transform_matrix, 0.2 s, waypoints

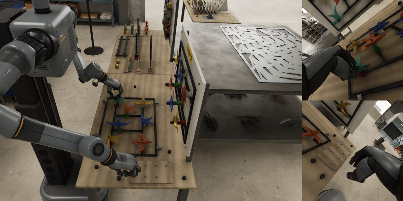R 421 -442 131, 2 0 -100, 99 17 2, 26, tips 16 25 124, 25 68 125, 6 68 124, -13 40 66. L 305 138 77, 5 2 -100, -98 -18 -5, 14, tips 17 -31 123, 25 -62 125, 6 -61 125, -13 -40 67. Base. Camera 486 -966 913, 3 79 -62, 100 -1 4
right matrix: -0.170 0.985 0.020 0.421 0.986 0.170 0.005 -0.442 0.001 0.020 -1.000 0.131; gripper: 0.026; thumb: 0.016 0.025 0.124; index: 0.025 0.068 0.125; middle: 0.006 0.068 0.124; ring: -0.013 0.040 0.066
left matrix: 0.179 -0.983 0.047 0.305 -0.984 -0.178 0.020 0.138 -0.012 -0.050 -0.999 0.077; gripper: 0.014; thumb: 0.017 -0.031 0.123; index: 0.025 -0.062 0.125; middle: 0.006 -0.061 0.125; ring: -0.013 -0.040 0.067
base: 0.000 0.000 0.000

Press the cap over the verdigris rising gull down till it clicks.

right matrix: -0.170 0.985 0.020 0.421 0.986 0.169 0.005 -0.442 0.001 0.021 -1.000 0.131; gripper: 0.027; index: 0.026 0.067 0.125
left matrix: 0.179 -0.983 0.047 0.304 -0.984 -0.179 0.018 0.139 -0.010 -0.050 -0.999 0.075; gripper: 0.009; thumb: 0.017 -0.032 0.123; index: 0.025 -0.058 0.124; middle: 0.006 -0.057 0.125
base: 0.000 0.000 0.001
